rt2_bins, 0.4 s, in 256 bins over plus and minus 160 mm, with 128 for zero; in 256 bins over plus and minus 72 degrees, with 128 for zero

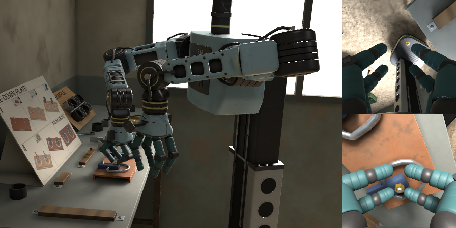R 353 -57 32, 0 0 -100, -64 77 0, 12, tips 19 -14 109, 19 14 109, -19 14 109, -19 -14 109. L 341 337 171, -1 1 -100, 47 -88 -1, 33, tips 19 25 131, 19 -25 131, -19 -25 131, -19 25 131. Base. Camera 591 1291 546, -28 -93 -24, -96 28 4

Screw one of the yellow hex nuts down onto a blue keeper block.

0 128 129 129 128 128 124 240 128 132 128 128 124 128 128 124 128 128 132 128 128 128 128 128 128 128 179 128 128 128 128 128 128 128 128 128 128 128 128 128 128 128
